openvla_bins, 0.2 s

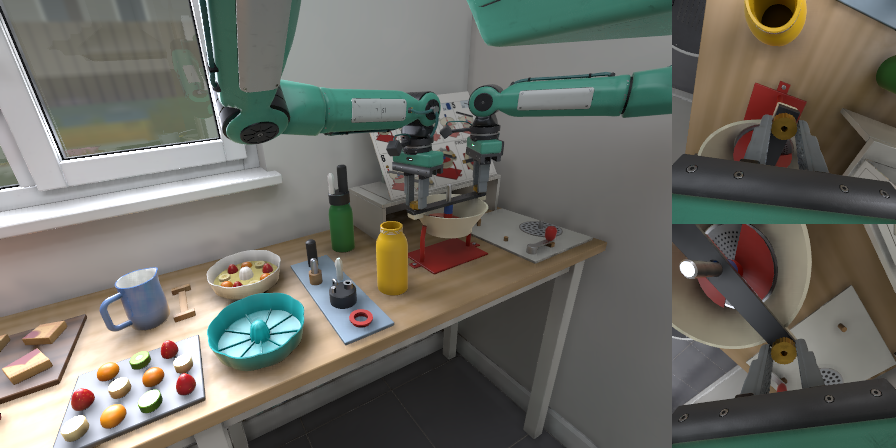R 377 -101 837, 9 92 38, 5 -39 92, 27. L 191 -54 763, 8 92 39, -59 -27 76, 27. Base. Camera 440, -8 -92 -39

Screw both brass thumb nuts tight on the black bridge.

128 128 128 136 211 164 57 128 128 128 136 212 163 50 128 128 128
